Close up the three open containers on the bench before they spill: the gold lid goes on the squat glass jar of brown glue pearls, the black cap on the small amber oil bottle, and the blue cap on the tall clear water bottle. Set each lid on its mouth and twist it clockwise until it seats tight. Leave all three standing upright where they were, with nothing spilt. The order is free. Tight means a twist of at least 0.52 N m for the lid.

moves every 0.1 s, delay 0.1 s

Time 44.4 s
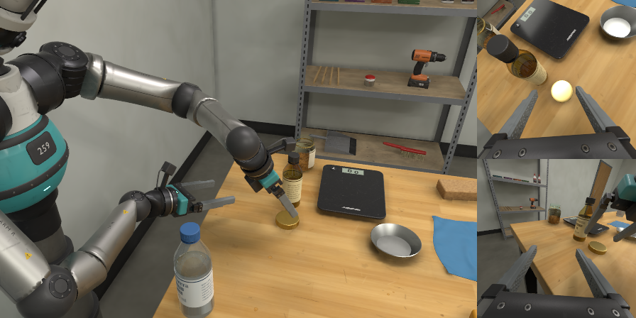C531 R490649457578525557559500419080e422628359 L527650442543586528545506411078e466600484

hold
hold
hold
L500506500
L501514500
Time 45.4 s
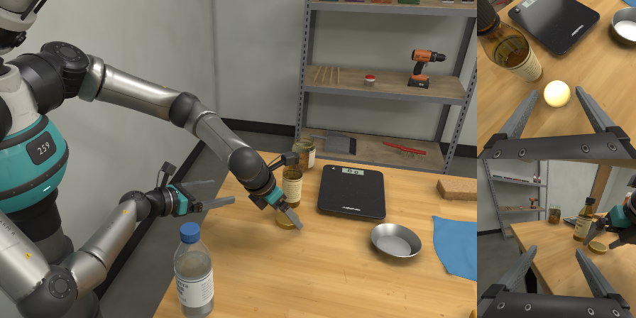C531 R489649457578525557559500419080e422628358 L529661441545585529553500415078e465605481

L500501500
L500500500500500500460
L500500500500500500460
L500500500500500500460
L500500500500500500460
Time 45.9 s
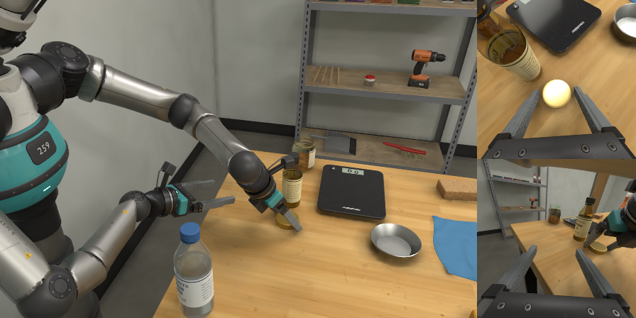C531 R489649457578525557559500419080e422628358 L529662441545584529553500415066e465605480

L500500500500500500460
L500500500500500500490
L500500500500500500490
L500500500500500500490
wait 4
L501489500
L503476500
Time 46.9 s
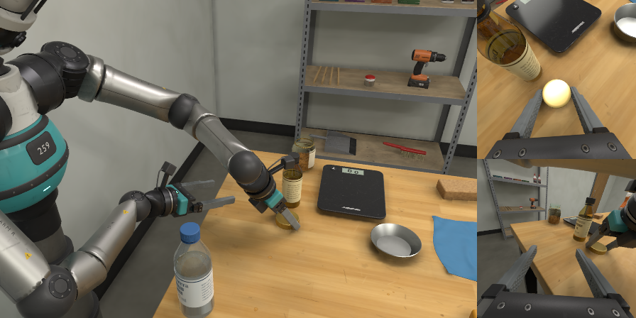C531 R489649457578525557559500419080e422628358 L529662441545585529553500415056e465605480

L510464501499499500500
L517457503500498500500
L526453505500496500500
L532454506500496500500
L534460512500496500500
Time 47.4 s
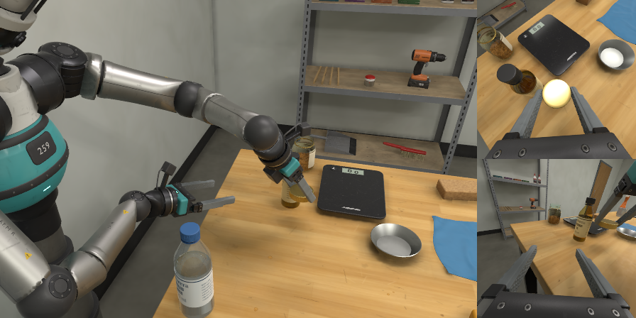C531 R489649457578525557559500419080e422628358 L539640443544585530556500417056e469596479

L532468521500496500500
L528479533500496499500
L524489544500497499500
L522496552500497500500
L520499556500496500500
